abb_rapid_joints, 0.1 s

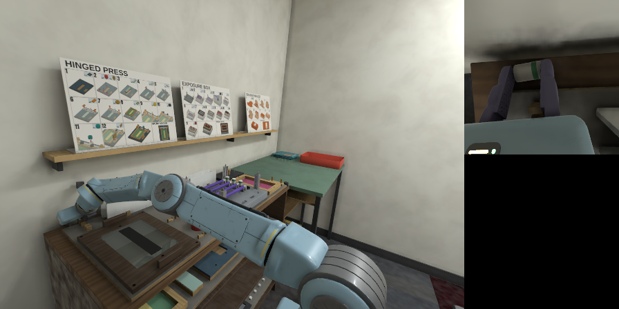R joints 3 79 35 33 -65 35 -166, 917 71 826, 72 3 -70, 9 -99 5, 33. Torso joints 458. Base. Camera 60 346 1254, 54 -81 -21, -82 -57 6
MoveAbsJ [3.3,78.6,35.3,33.4,-64.8,35.3,-166.3], vmax, fine, tool0;
g_MoveTo 32.9;
Set_torso [458.0];
Set_base [0.0,0.0,0.0];

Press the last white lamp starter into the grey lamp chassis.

g_MoveTo 0.8;
Set_base [0.0,-0.2,0.0];
